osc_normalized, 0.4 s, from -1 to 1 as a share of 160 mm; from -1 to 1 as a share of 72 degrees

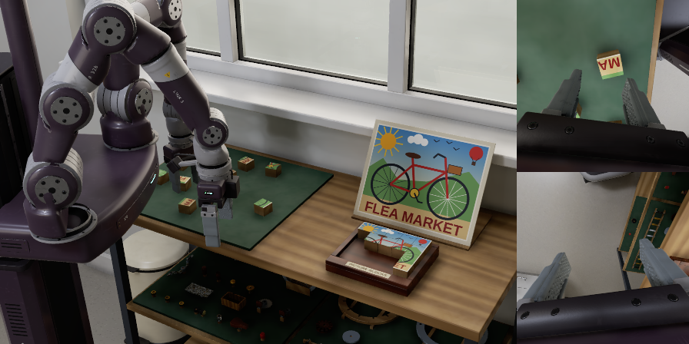R 342 -75 251, 0 0 -100, 0 100 0, 94. L 119 373 87, 0 0 -100, -63 -78 0, 56. Base. Camera 739 -1333 1085, -21 85 -48, 98 21 -6

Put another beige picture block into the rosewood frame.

[-0.002, 0.001, 0.001, 0.000, 0.000, 0.000, -1.00, -0.661, 0.197, -0.062, 0.000, -0.003, 0.190, -0.19, 0.000, 0.000, 0.000]
